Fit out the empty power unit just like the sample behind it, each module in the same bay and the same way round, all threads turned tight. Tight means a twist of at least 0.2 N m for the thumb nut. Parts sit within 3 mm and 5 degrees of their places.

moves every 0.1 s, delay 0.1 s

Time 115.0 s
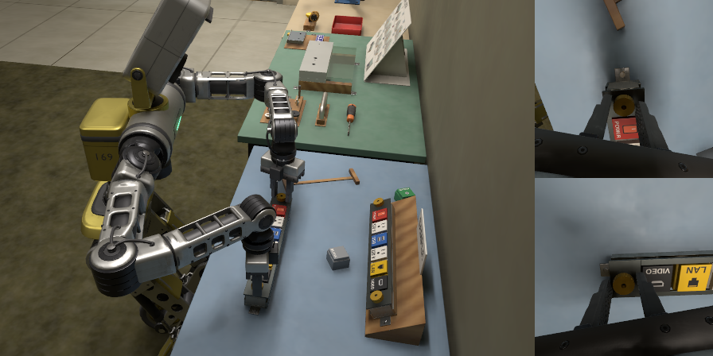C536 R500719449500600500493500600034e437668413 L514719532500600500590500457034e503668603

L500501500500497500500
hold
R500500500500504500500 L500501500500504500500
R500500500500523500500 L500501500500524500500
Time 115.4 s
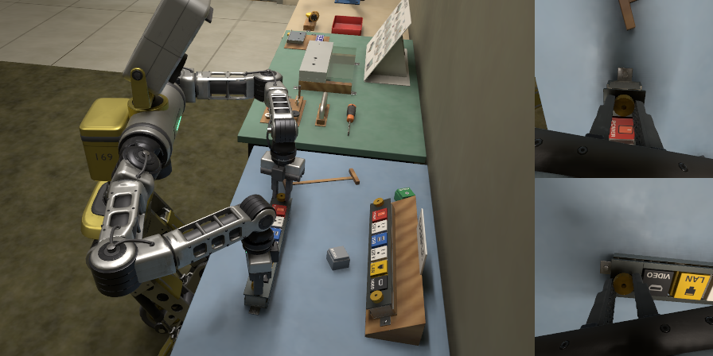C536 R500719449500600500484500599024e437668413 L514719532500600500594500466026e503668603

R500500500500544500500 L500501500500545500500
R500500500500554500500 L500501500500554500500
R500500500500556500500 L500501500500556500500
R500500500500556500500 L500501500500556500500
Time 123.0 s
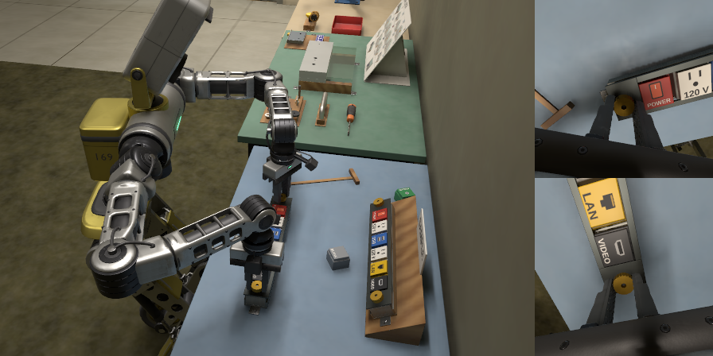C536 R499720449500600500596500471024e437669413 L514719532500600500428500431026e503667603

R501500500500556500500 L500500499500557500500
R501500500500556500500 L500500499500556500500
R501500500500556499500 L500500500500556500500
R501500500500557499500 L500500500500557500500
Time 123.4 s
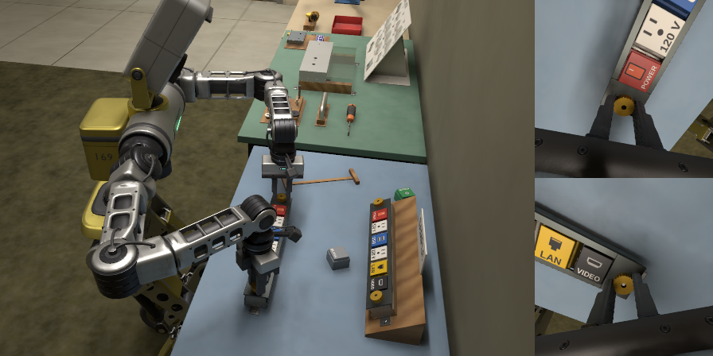C536 R499720449499600500542500409024e437669413 L514719532500600500400500508026e503667603

R501500500500557500500 L500500500500557500500
R501500500500556500500 L500500500500556500500
R501500500500556500500 L500500500500556500500
R501500500499557500500 L500500500500556500500
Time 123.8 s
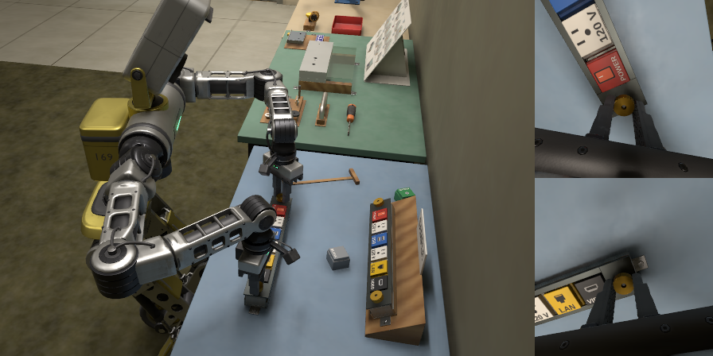C536 R499720449500600500460500408024e437669413 L514719532500600500440500580026e503667603

R501500499499557500500 L500500500500556500500
R501500499500556500500 L500500500500557500500
R501500499500556500500 L500500500500557500500
R501500499499557500500 L500500500500556500500
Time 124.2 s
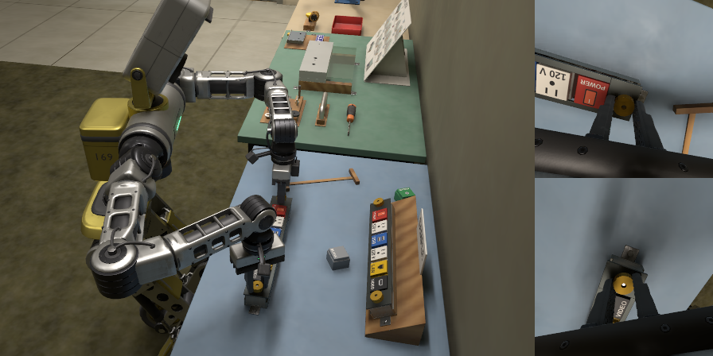C536 R499720449500600500405500469024e437669413 L514719532500600500521500598026e503667603

R501500499499557500500 L500500500500556500500
R501500499500552500500 L500500500500552500500
R500500499500533500500 L500500500500533500500
L500500500500512500500
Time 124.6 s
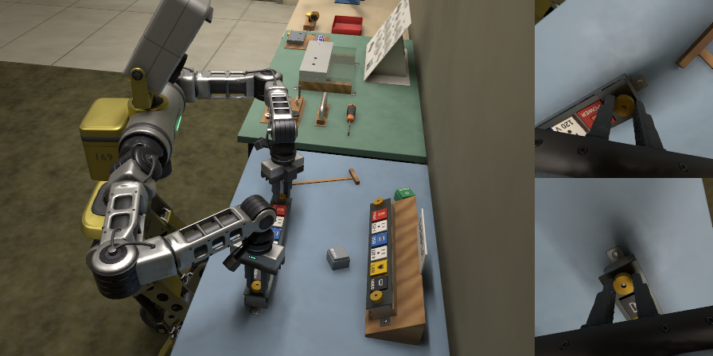C536 R500720449500600500413500549024e437669413 L514719532500600500586500552026e503667603

R500500499500502500500
hold
R500500499500500500510 L500500500500500500510
L500500500500500500508
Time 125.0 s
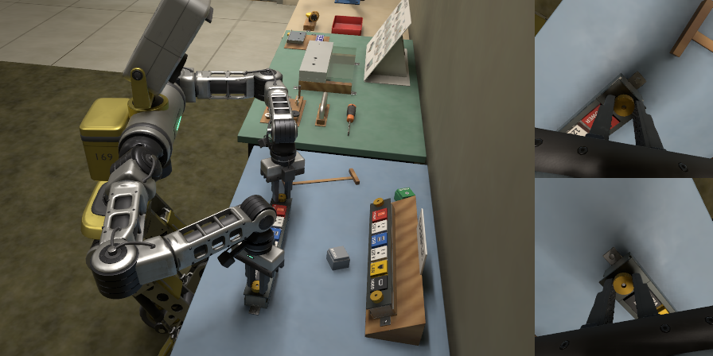C536 R500720449500600500419500558024e437669413 L514719532500600500591500542026e503667603

hold
hold
R500500501500496500500 L500500500500496500500
R500500500500475500500 L500500500500475500500
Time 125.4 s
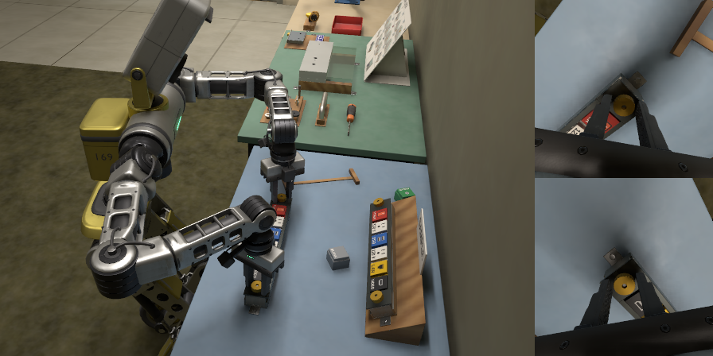C536 R500720449500600500418500557034e437669413 L514719532500600500590500543034e503667603

R500500500500453500500 L500500500500453500500
R500500500500443500500 L500500500500443500500
R500500500500440500500 L500500500500440500500
R500500500500440500500 L500500500500440500500
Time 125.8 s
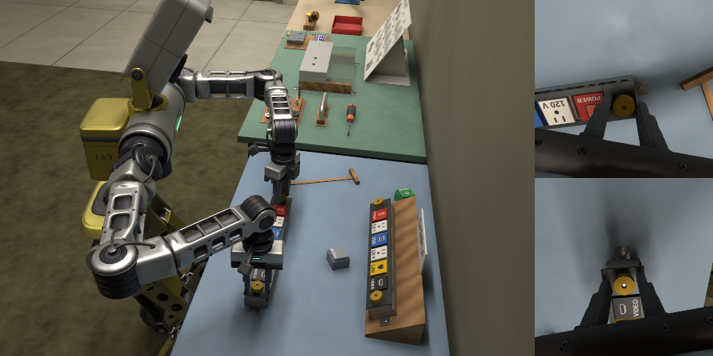C536 R500720449500600500400500492034e437669413 L514719532500600500543500590034e503667603

R500500500500440500500 L500500500500440500500
R500500500500440500500 L500500500500440500500
R500500500500440500500 L500500500500440500500
R500500500500441500500 L500500500500441500500
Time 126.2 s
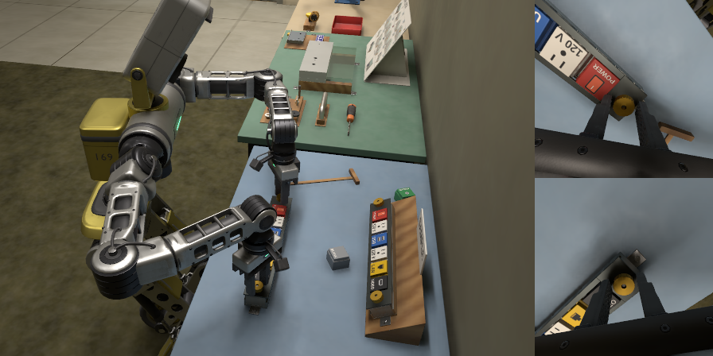C536 R500720449500600500444500417034e437669413 L514719532500600500455500590034e503667603

R500500500500441500500 L500500500500441500500
R500500500500440500500 L500500500500440500500
R500500500501440500500 L500500500500440500500
R500500500501440500500 L500500500500440500500
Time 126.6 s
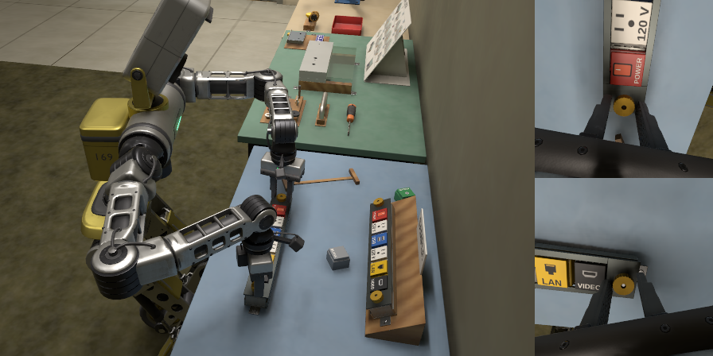C536 R500720449500600500530500405034e437669413 L514720532500600500402500521034e503667603

R500500500500440500500 L500500500500440500500
R500500500500440500500 L500500500500440500500
R500500500500441500500 L500500500500441500500
R500500500500441500500 L500500500500441500500
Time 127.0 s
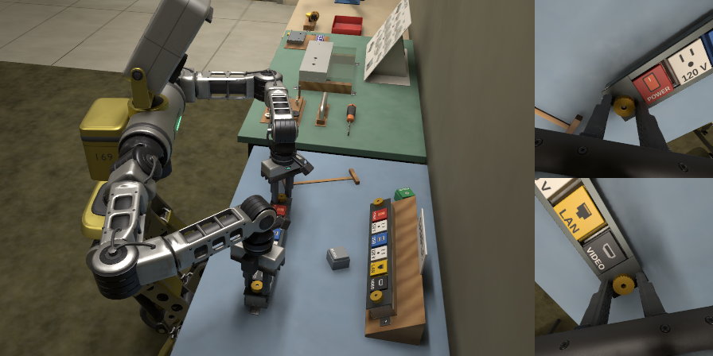C536 R500720449500600500593500464034e437669413 L514720532500600500423500437034e503668603

R500500500500440500500 L500500500500440500500
R500500500500440500500 L500500500500440500500
R500500500500440500500 L500500500500440500500
R500500500500440500500 L500500500501440500500
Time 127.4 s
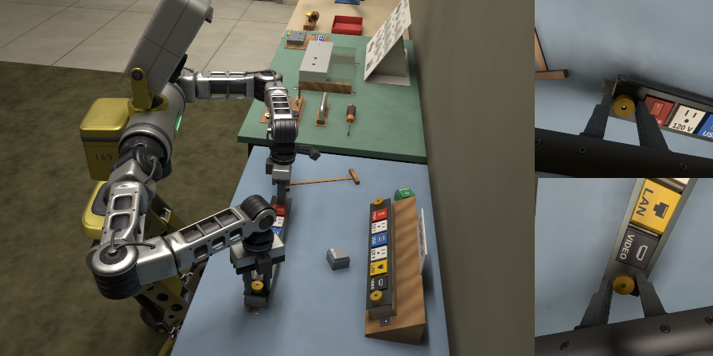C536 R500720449500600500586500550034e437669413 L514719532500600500501500400034e503668603

R500500500500440500500 L500500500501440500500
R500500500500441500500 L500500499500441500500
R500500500500444500500 L500500500500444500500
R500500500500459500500 L500500500500459500500
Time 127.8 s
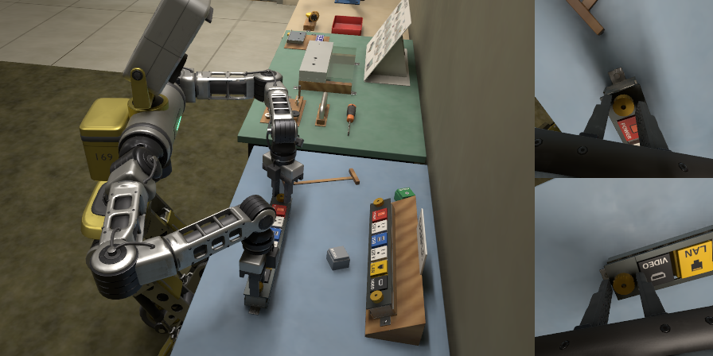C536 R500720449500600500516500599034e437669413 L514719532500600500578500438034e503668603

R500500500500476501492 L500500500500476500492
R500500500500489501500 L499500500500489500500
R501500500500497500492
L500500500500500500492
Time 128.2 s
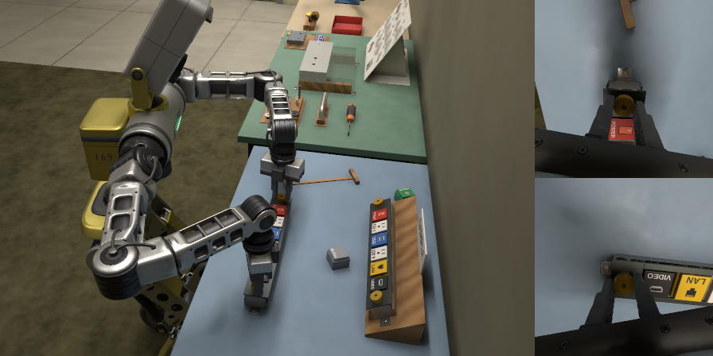C536 R500720449499600500483500599024e438670413 L514719532500600500594500466027e503668603

hold
L500500500500501500492
R500500500500504499492 L500500500500504500500
R500500500500522499500 L500500500500520500500
R500500500500541500500 L500500500500537500500
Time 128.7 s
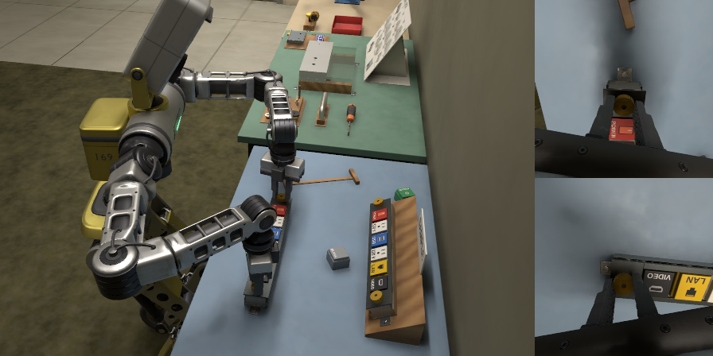C536 R500720449500600500485500599024e437670413 L514719532500600500593500464026e503668603

R500500500500550500500 L500500500500545500500
R500500500500552500500 L500500500500547500500
R500500500500552500500 L500500500500548500500
R500500500500552500500 L500500500500548500500
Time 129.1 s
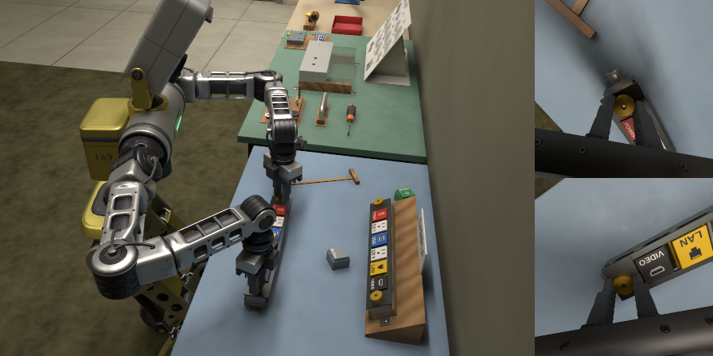C536 R500720449500600500551500586024e437669413 L514719532500600500555500416026e503668603

R500500500500552500500 L500500500500547500500
R500500500500552500500 L500500500500547500500
R500500500500552500500 L500500500500547500500
R501500500500552500500 L500500500500547500500
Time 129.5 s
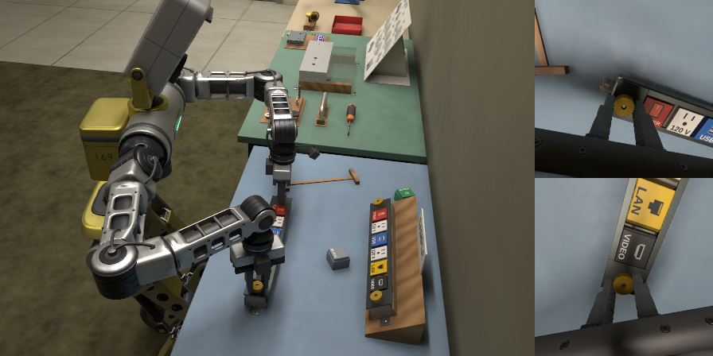C536 R499720449500600500597500525024e437669413 L514720532500600500487500401026e503668603

R501500500500552500500 L500500500500547500500
R501500500500552500500 L500500500500548500500
R501500500500553500500 L500500500500548500500
R501500500500553500500 L500500499500547500500
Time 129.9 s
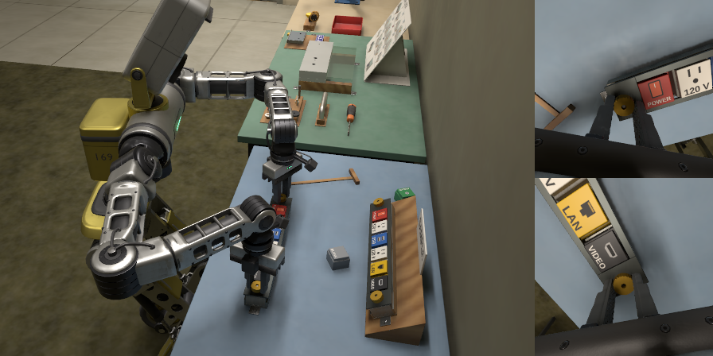C536 R499720449500600500586500449024e437670413 L514720532500600500425500434026e503668603

R501500500500552500500 L500500499500547500500
R501500500500552500500 L500500499500547500500
R501500500500552500500 L500500500500548500500
R501500500500552500500 L500500500500548500500
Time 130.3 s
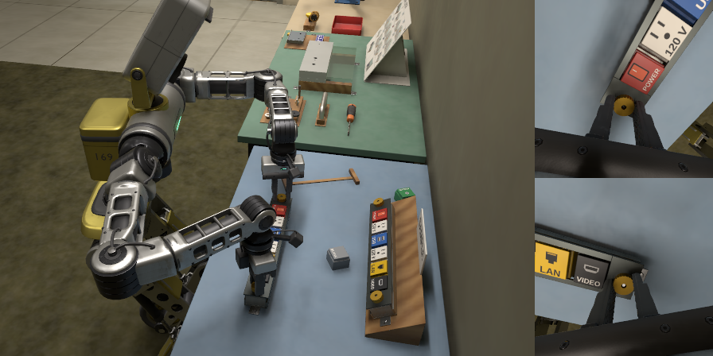C536 R499720449500600500525500403024e437670413 L514720532500600500400500498026e503667603

R501500500500552500500 L500500499500547500500
R501500500500549500500 L500500499500544500500
R501500500500530500500 L500500500500528501500
R501500500500511500500
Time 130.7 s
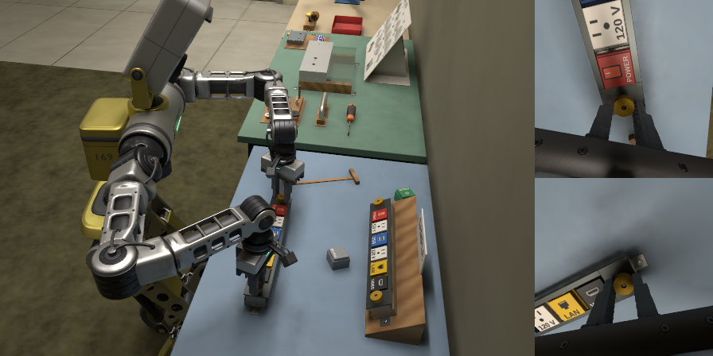C536 R499720449500600500451500413024e437670413 L514720532500600500422500563026e503667603

L500500500500501500500
hold
R501500500500504500500 L500500500500503500500
R501500500500522500500 L500500500499521500500
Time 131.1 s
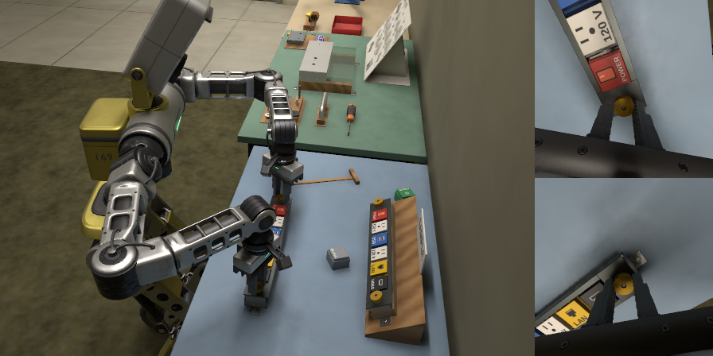C536 R499720449500600500443500418024e437670413 L514720532500600500428499569025e503667603

R501500500500538500500 L500500500499538500492
R501500500500529500500 L501500500500529500500
R501500500500512500500
hold
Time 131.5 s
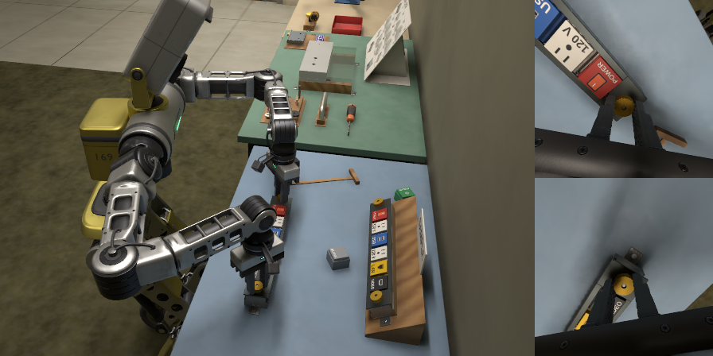C536 R500720449500600500418500443025e437670413 L514720532500600500458500591025e503667603

hold
hold
L500500500500501500500
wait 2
R500500500500519500500 L500500500500519500500
R500500500500536500500 L500500500500536500500
